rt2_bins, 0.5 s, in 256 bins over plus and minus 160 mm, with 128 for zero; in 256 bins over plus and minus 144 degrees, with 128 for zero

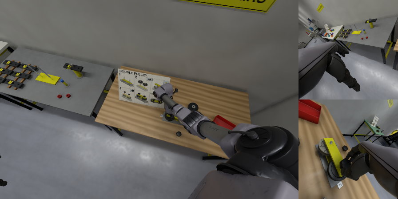R 334 -395 974, -1 0 -100, -92 39 0, 35, tips 20 26 123, 23 77 125, 5 75 125, -12 43 56, -28 40 50. L 592 425 1312, 0 0 -100, -100 0 0, 96, tips 15 12 123, 26 -105 124, 5 -106 125, -16 -106 122, -40 -102 103. Base. Camera 205 -43 1882, 32 -30 -90, -69 -73 0

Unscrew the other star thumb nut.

0 129 128 128 128 128 116 117 125 119 129 128 135 128 128 134 128 128 127 133 128 127 131 128 128 128 128 128 128 0 128 128 128 128 128 128 128 128 128 128 128 128 128 128 128 128 128 128
